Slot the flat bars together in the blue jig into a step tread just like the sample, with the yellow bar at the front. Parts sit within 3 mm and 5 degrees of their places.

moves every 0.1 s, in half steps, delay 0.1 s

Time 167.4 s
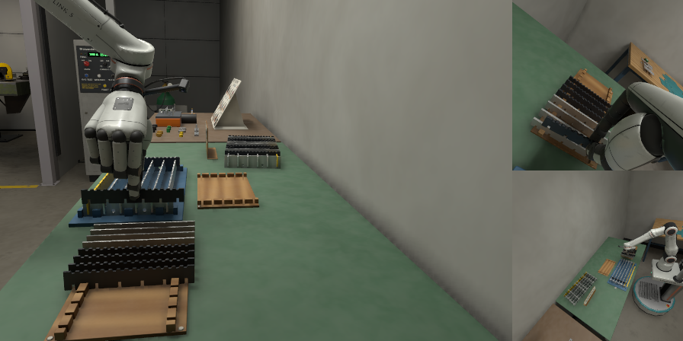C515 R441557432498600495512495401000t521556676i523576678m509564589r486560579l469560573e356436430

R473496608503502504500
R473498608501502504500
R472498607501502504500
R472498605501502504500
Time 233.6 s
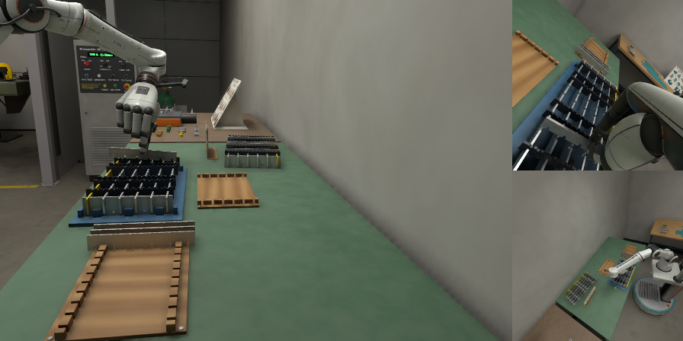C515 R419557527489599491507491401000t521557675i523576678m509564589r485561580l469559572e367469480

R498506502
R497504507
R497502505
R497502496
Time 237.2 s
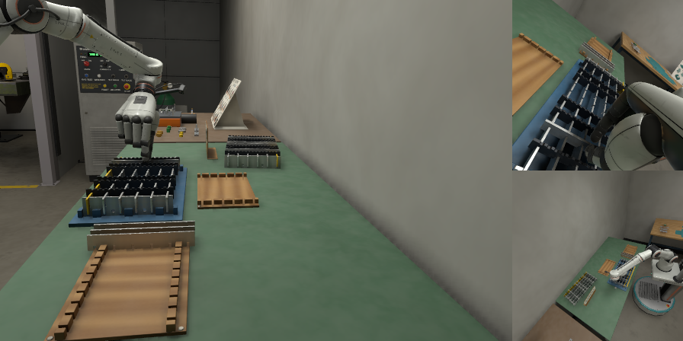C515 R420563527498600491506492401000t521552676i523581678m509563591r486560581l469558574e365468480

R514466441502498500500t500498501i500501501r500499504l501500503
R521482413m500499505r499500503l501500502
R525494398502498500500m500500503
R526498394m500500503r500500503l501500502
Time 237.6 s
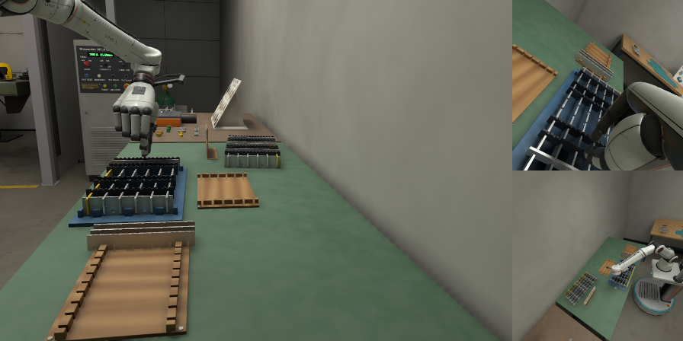C515 R423556516498600493507493400001t521550677i523583679m509561601r486558588l469557580e364458471

R527500392500498500500m500501503r500500503l501500502
R527502390500498500500m500501503r500500503l500500502
R527502390500498498500r500500503l500500502
R527502392500498498500l500499502
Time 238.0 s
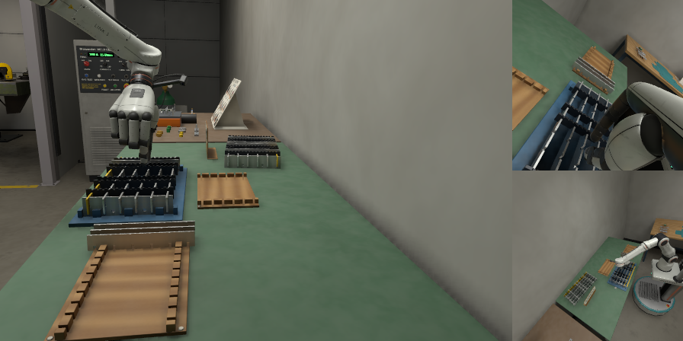C515 R429557493498600495509495400001t521550677i523583679m509561605r486558592l470556583e363448457

R527502392500498498500l501499501
R527502392500498500500
R527502392500498500500
R527504390500498498500
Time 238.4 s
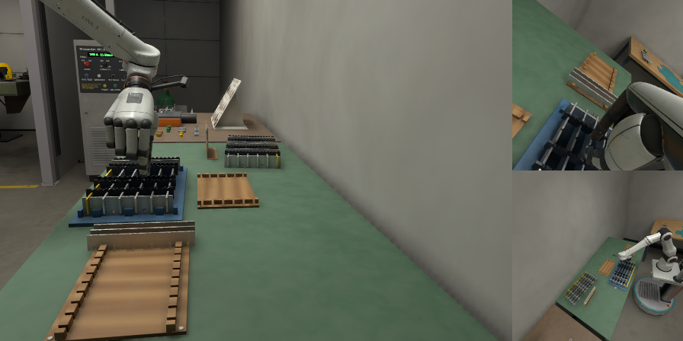C515 R435558470499600497511497401001t521550677i523583679m509562605r486558594l470555585e361441445

R527506388500498498500
R527506392500498498500
R529508389500498498500
R529508391500498498500
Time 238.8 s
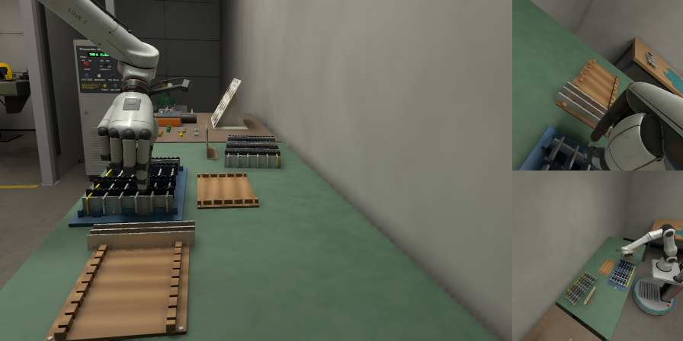C515 R441559447499600499512499401001t521550677i523583679m509562605r486558594l470555584e359438435

R528508393500498498500
R527510398500498498500
R521512413
R516514432
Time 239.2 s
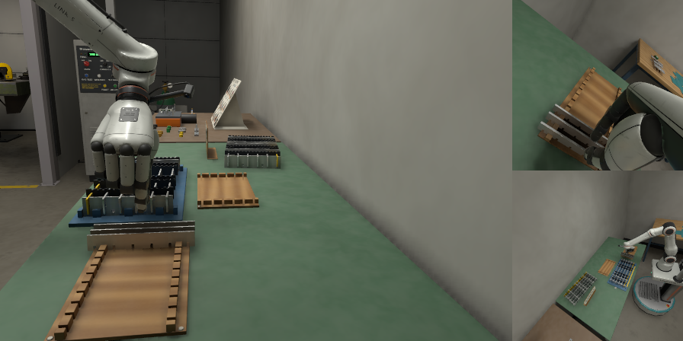C515 R447562424499600501514501401001t521550677i523583679m509562605r486558594l470555584e359436428

R510514455498500498500
R508514474
R503508491
R500502498
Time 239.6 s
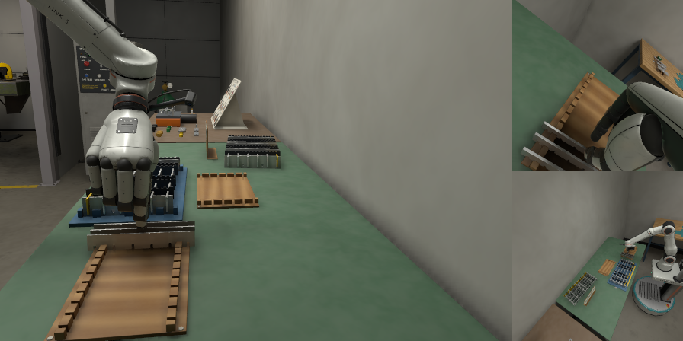C515 R449565414499600501514501401001t521550677i523583679m509562605r486558594l470555584e361437425

hold
R500498500500500498500
hold
hold
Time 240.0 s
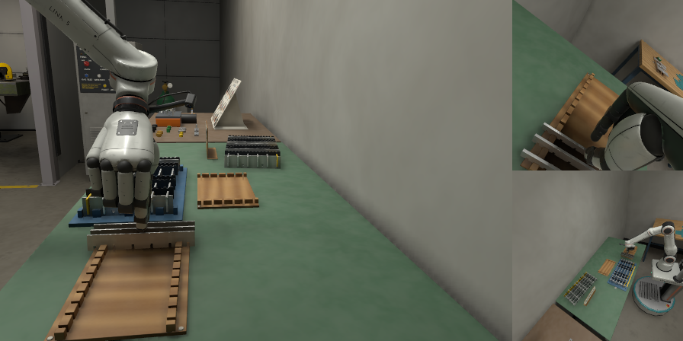C515 R450565413500600500514500401001t521550677i523583679m509562605r486558594l470555584e361437425

R496508499500498500500
R493518497
R493522497
R498522498
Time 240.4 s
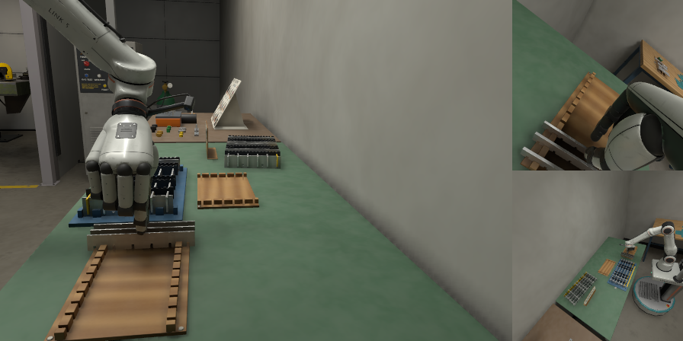C515 R449567413500600500515500401001t521550677i523583679m509562605r486558594l470555584e362437425

R500520498
R499518496
R499512494
R499508496t500503500i500496500
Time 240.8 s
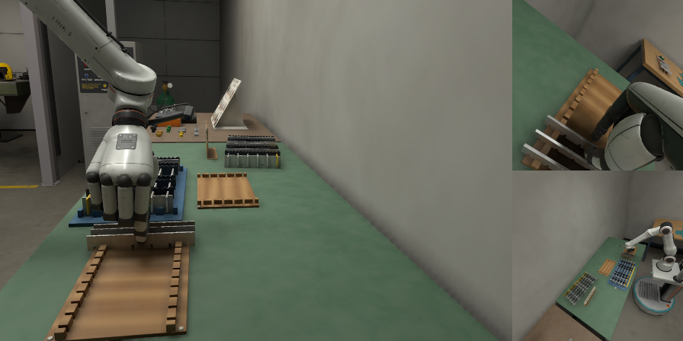C515 R449572413500600500515500401001t521550677i523583679m509562605r486558594l470555584e364438426

R498504502t500505500i500494500
R497502509t500503500i501493500
Ri501496499
R498498502t500503499i501495498m500500499r500500499l500500499
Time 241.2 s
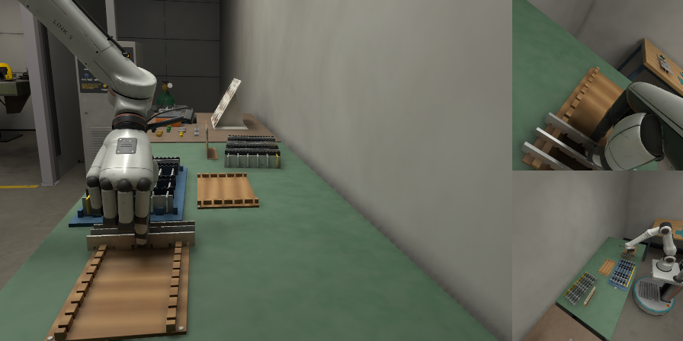C515 R449573413500600500515500401000t521554677i523578679m509562605r486558594l470555584e365439426

Rt501508497i502490496m500500496r500500496l500501497
Rt501514495i502484494m500499495l501501496
Rm500500495r500500496l501501496
Rt501514495m500500495r500500496l501501496
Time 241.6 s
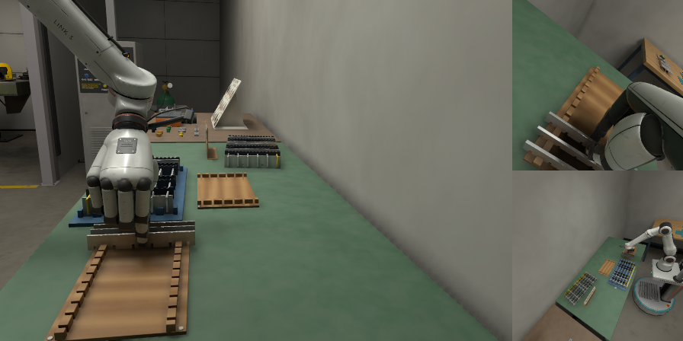C515 R449573414500600500515500401000t522556676i523576678m509562602r486557591l470556582e365439426

Ri503485494m500500496r500500496
Rm500500496r500501496l500501497
R498496500m500500496r500501496l500501497
R498484500
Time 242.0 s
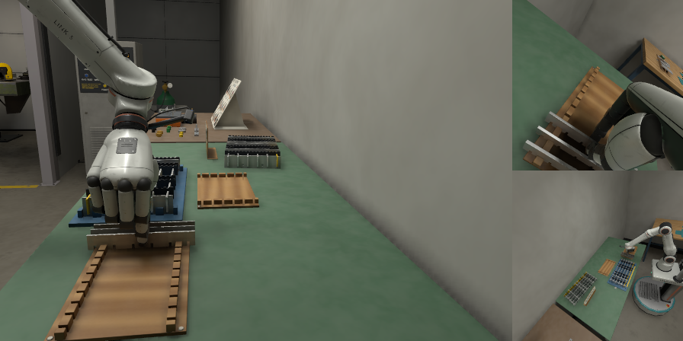C515 R449573414500600500515500401000t522556676i524576678m509562596r486558586l470557577e365439426

R498468500m500500496r499501496l500501497
R498448502
R495438509m500501497r499501497l500501498
R486444535498500502500
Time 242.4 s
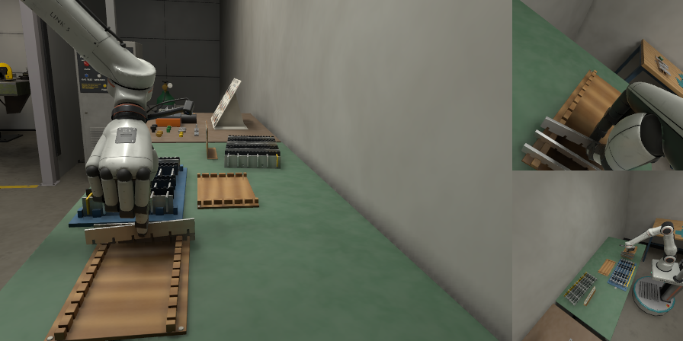C515 R449567414500600500515500401000t521557676i524576678m509562592r486559581l469559574e361437426

R477460565t502513496m500502498r500502499l500500499
R472472592496502503500
R468480603497504505500
R467486610497504507500
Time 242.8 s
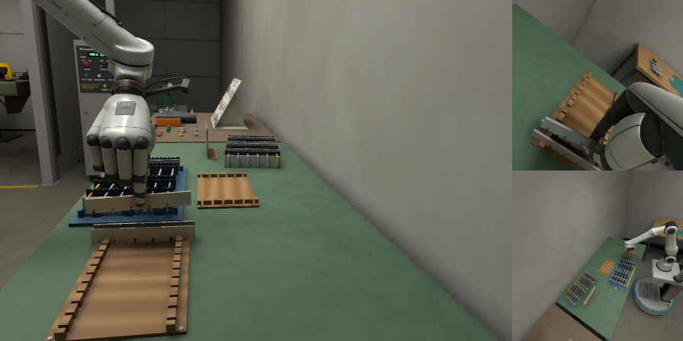C515 R445557426500600498515499401000t521556676i524576678m509564589r486560580l469559572e356435428

R467488610
R465490610499502504500
R466490608499502506500
R466492608499504506500
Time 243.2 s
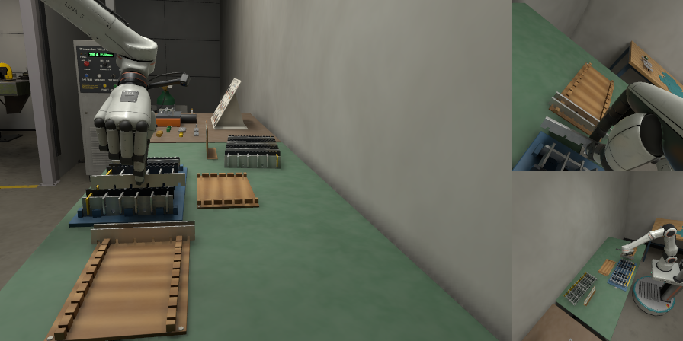C515 R438554450497600495512496401000t521556676i524576678m509564589r486561580l469559572e357437436

R467492610499504504500
R465494610499502504500
R465498610499502506500
R464500608499502506500t503514495r500501499
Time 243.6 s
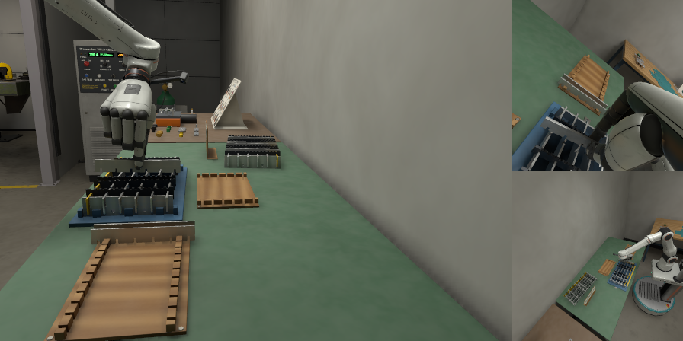C515 R431552473495600493510493401000t521556676i524576678m509564589r486561580l469559572e360442447

R468504603501502504500
R471510588501502504500
R478516569501502504500
R487518541
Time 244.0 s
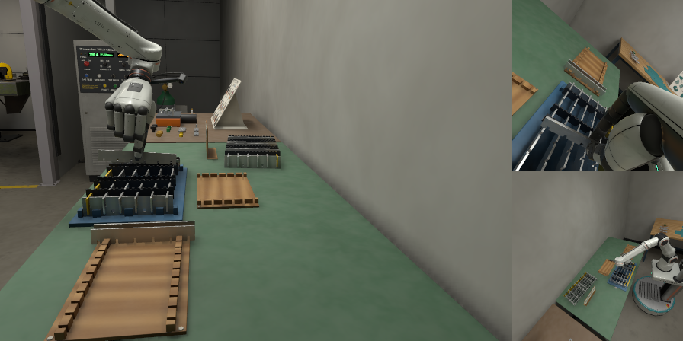C515 R424553495492599490508491401000t522557676i524576678m509564589r486561579l469559572e363449460

R491518520
R497510505
hold
hold
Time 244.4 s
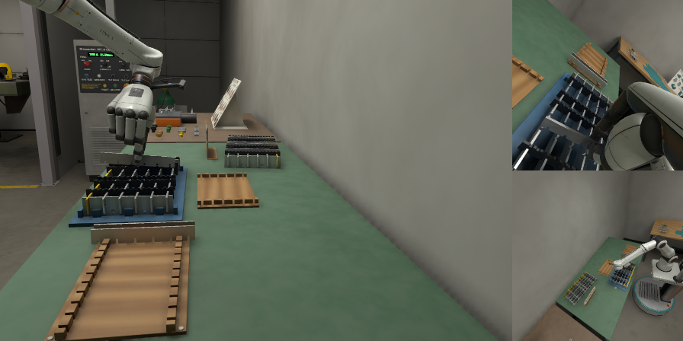C515 R422557501491599490508491401000t522557676i524576678m509564589r486561579l469559572e364453464

hold
R497500496500502500500
R497502494500506502500
R497506496500508502500
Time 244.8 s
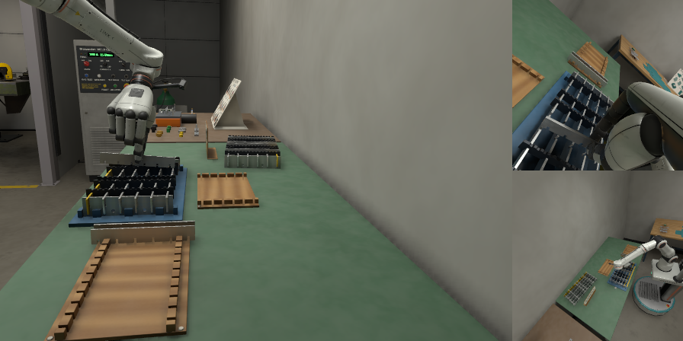C515 R422557501490599491507492401000t522557676i524576678m509564589r486561579l469559572e364453464

R499508496
R499510496
R500508498
R498506502
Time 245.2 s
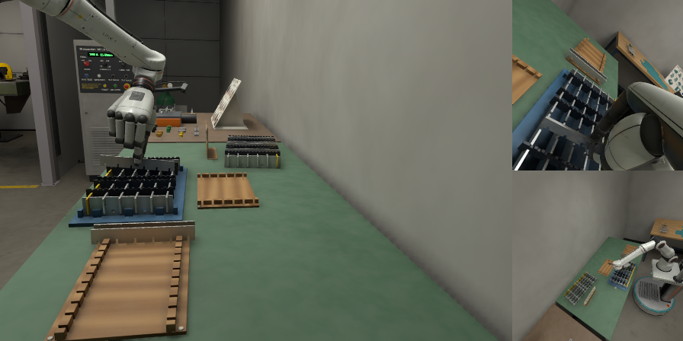C515 R422559501489599491504492400000t522557676i524576678m509564589r486561579l469559572e365454465

R497502507
R497502505
R500502498
R500502490
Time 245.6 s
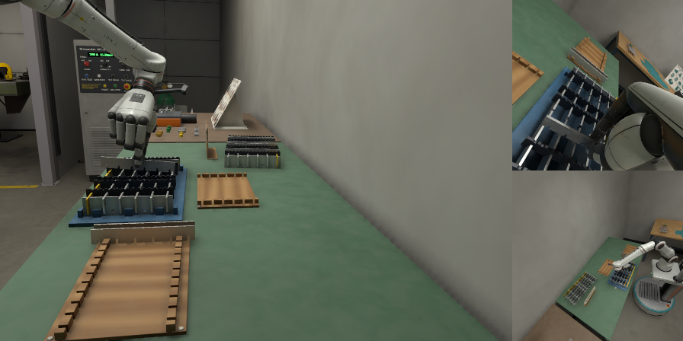C515 R422560502489599491504492400000t522557676i524576678m509564589r486561579l469559572e366455466

R499504492
R498504500500500498500t504514496
R499504504
R500502498501500496500
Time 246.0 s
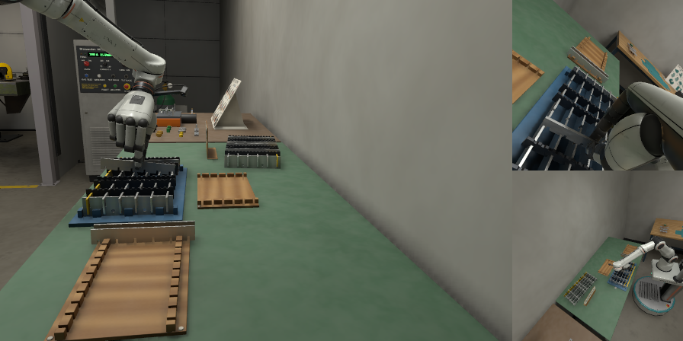C515 R422562502490599491504491400000t522556676i524576678m509564589r486561579l469559572e366455466

R499502492501500496500
R499502494501500496500
R498504500501500494500
R498506502501500494500
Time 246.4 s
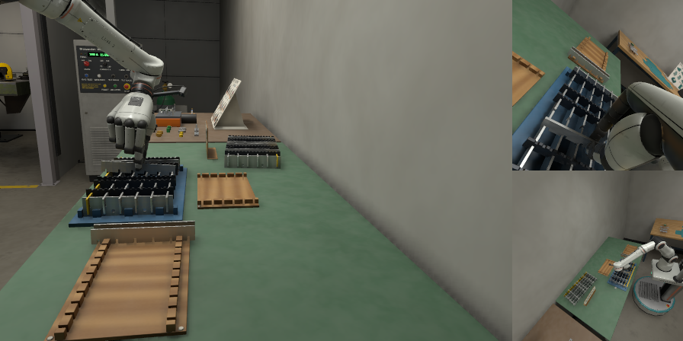C515 R422563502493599492504492400000t522556676i524576678m509564589r486561579l469559572e365455466

R498508498501500494500
R501506496501500494500
R506504497
R506502497
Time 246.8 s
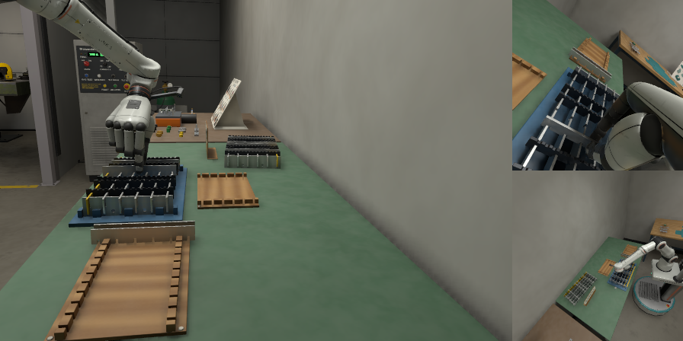C515 R423564502498600492503492400000t522557676i524576678m509564589r486561579l469559572e364454466

R501504496502500498500
R495504497
R495506497
R498508498500500498500
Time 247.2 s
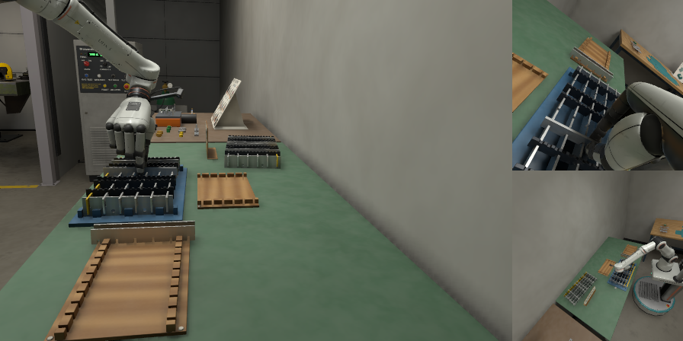C515 R423566502499600493503493400000t522557676i524576678m509564589r486561579l469559572e364454466

R500506498
hold
hold
R499502496t503509497i501491497
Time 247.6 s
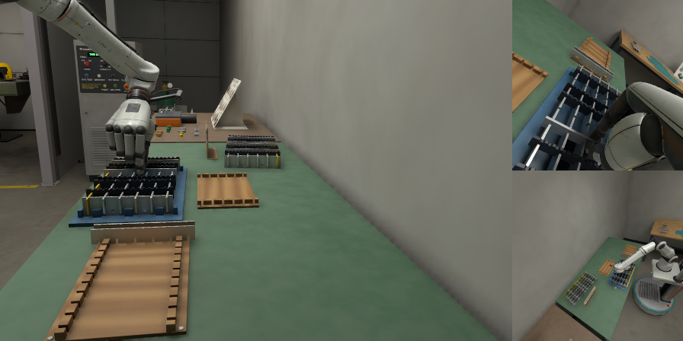C515 R423567502500600492503492400000t522557676i524576678m509564589r486561579l469559572e364455466

R499504496t501502499i500498499
Rt500499500i500501500
Rt500499500i500501500
Rt500498500i500502500
Rt500498500i500502500
Rt501496500i500504500
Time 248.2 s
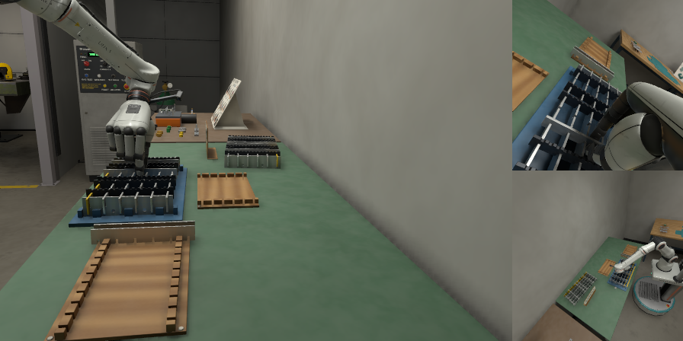C515 R423567502500600492503492400000t522554676i524578678m509564589r486561579l469559572e365455467

hold
Rt500498500
R500494498
R498484498
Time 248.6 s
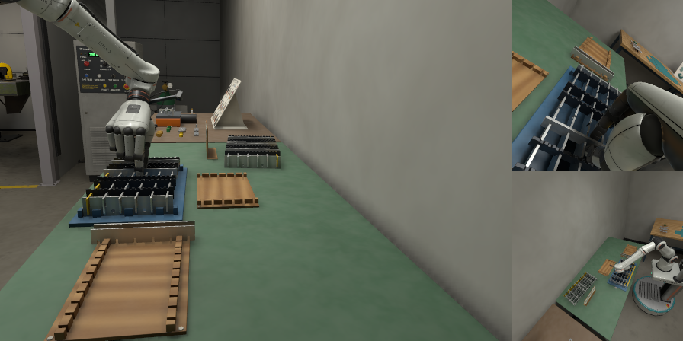C515 R423567502500600492503492400000t522552676i524582678m509564589r486561579l469559572e365455466

R500470498
R501456492i499500500m500500503r500499502l500499502
R505450481i499501500m500498509r500495505l501496504
R511464457502498500500i499501500m500499506r500499507l501499506
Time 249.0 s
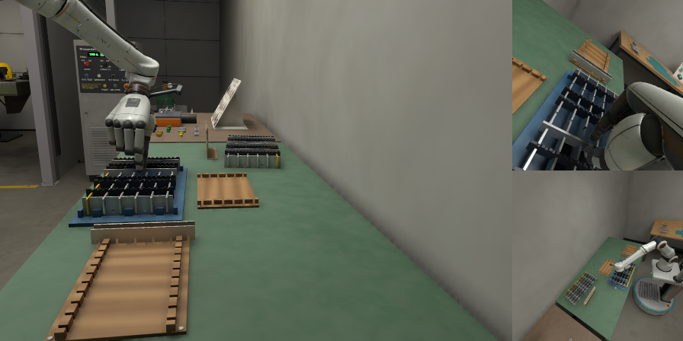C515 R423562501500600492503492400001t522551676i524582678m509564590r486561580l468559573e363453464

R520478431502496500500t499499500i499501500m500499509r500499505l501499504
R525492410502496500500m500499507r499502506l500501505
R529498399502496500500m500499507l501499506
R530502397502496500500m500500503r500500503l501499506
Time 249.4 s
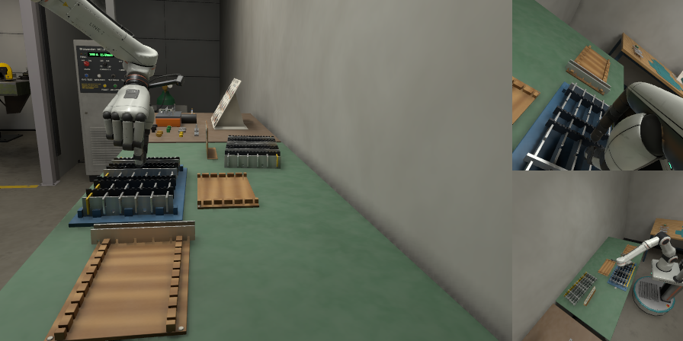C515 R427557488500600494506494400001t521550676i523583678m509562601r486559587l469557579e361446455

R530504397m500500502r500500502
R530504395500496498500r500499502
R530506395502496498500r500499502
R530506395502496498500
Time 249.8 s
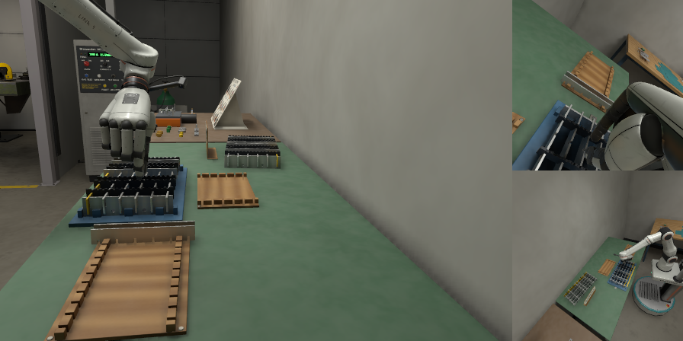C515 R434558467500600497509497400001t521550676i522583678m509562605r486559591l470556585e360440444

R530508395500496500500r500499501
R530508397500496500500r500499501
R530510395500496498500r500499501
R529510401500496498500
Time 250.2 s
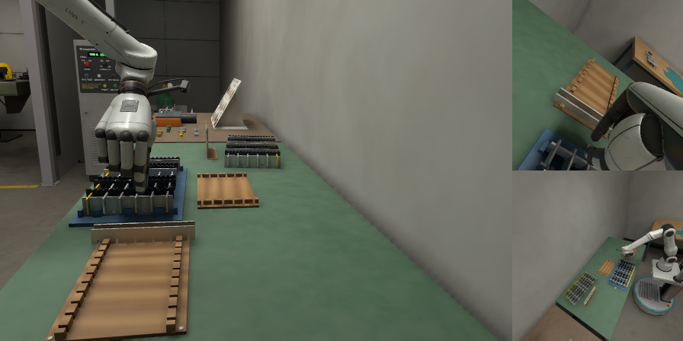C515 R441560445499600499512499401001t521550676i522583678m509562605r486558593l470556585e358437434

R528512406500498498500
R524514420500498498500
R517516438
R510514464498498498500
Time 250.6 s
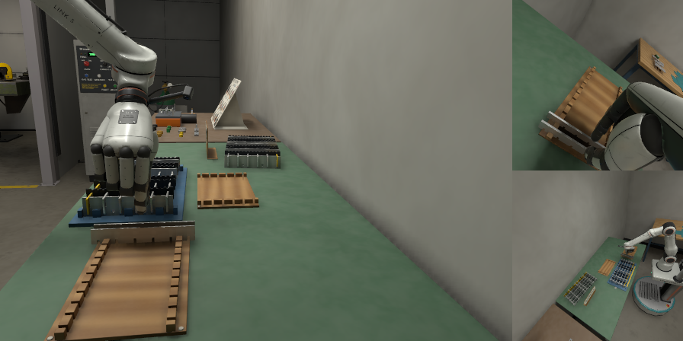C515 R447563425499600501514501401001t521550676i522583678m509562605r486557594l470556585e359436428

R505512481
hold
R500502498
hold
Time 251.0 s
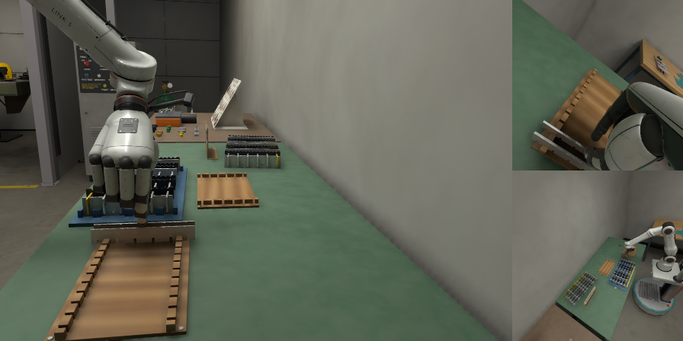C515 R448565420499600501515501401001t521550676i522583678m509562605r486557594l470556585e360437427

hold
R500506498
R499516496
R500522498
